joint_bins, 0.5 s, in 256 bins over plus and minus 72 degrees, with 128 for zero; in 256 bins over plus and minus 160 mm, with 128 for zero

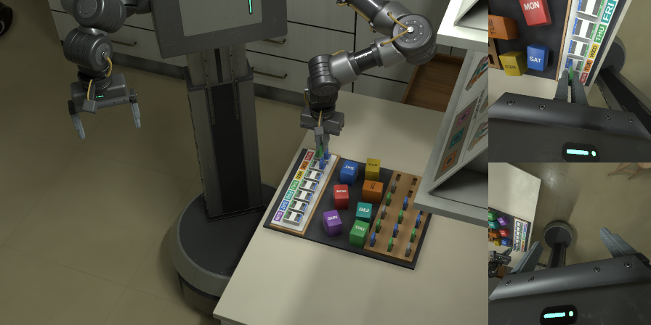R joints 141 27 -135 87 -78 45 136, 542 -327 521, 0 0 -100, 0 -100 0, 110. L joints 83 30 -117 131 -70 -24 152, 341 213 121, 0 0 -100, -59 -81 0, 7. Torso joints 876. Base. Camera 1781 -226 1606, -69 10 -71, 22 97 -7

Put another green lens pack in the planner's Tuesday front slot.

128 128 128 128 128 128 128 255 118 122 127 121 129 120 128 1 128 128 128 128
